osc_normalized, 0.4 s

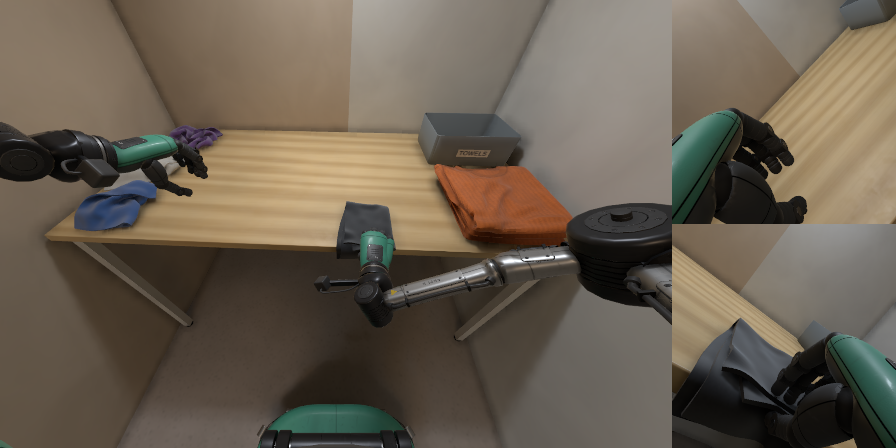R 516 -84 19, 61 -10 -79, 78 -12 62, 15, tips 15 32 125, 21 62 126, 4 62 126, -12 61 122, -28 61 109. L 521 294 225, 32 -14 -94, -85 40 -35, 31, tips 15 -24 124, 21 -69 125, 4 -69 125, -13 -70 122, -28 -72 109. Base. Head 0 39. Camera 139 0 497, 69 0 -72, 0 -100 0

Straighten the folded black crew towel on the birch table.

[-0.024, 0.001, -0.006, -0.043, -0.261, 0.000, 1.00, 0.000, 0.032, -0.002, 0.001, -0.033, 0.000, -0.001, -0.030, 0.003, -0.001, -0.043, -0.004, 0.000, -0.040, 0.000, 0.000, 0.000, 0.000, 0.000, 0.000, 0.000, 0.36, 0.000, 0.000, 0.000, 0.000, 0.000, 0.000, 0.000, 0.000, 0.000, 0.000, 0.000, 0.000, 0.000, 0.000, 0.000, 0.000, 0.000, 0.000, 0.000, 0.000]
